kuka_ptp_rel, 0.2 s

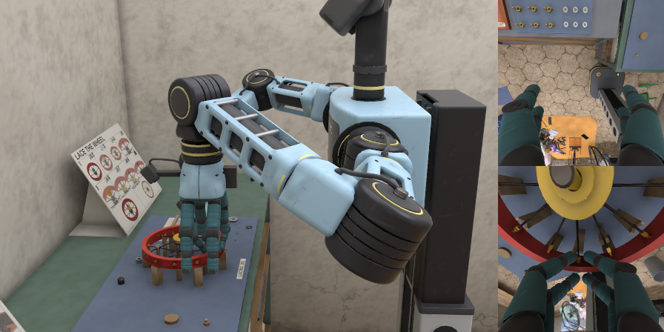R joints 101 42 -124 107 -73 58 -7, 401 -135 94, -18 19 -97, -49 -87 -8, 8, tips 19 -12 130, 19 11 130, -19 9 129, -19 -9 129. L joints 98 88 -71 127 -72 111 -47, 331 339 334, 0 0 -100, 0 -100 0, 112, tips 19 66 131, 19 -66 131, -19 -66 131, -19 66 131. Torso joints 753. Base. Camera 202 1058 683, 8 -95 -30, -100 -8 -2

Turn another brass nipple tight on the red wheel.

R: PTP_REL {A1 -3.98, A2 -16.20, A3 -0.92, A4 -18.07, A5 7.48, A6 16.46, A7 7.14}
R: GRIP(4.7)
R: SET_thumb({thumb_x 0.0, thumb_y 1.6, thumb_z -0.8})
R: SET_index({index_x 0.0, index_y -4.9, index_z -1.0})
R: SET_middle({middle_x 0.0, middle_y -3.3, middle_z -0.9})
R: SET_ring({ring_x 0.0, ring_y 4.7, ring_z -0.9})
L: PTP_REL {A1 0.08, A2 -0.05, A3 0.08, A4 0.17, A5 0.12, A6 0.07, A7 0.25}
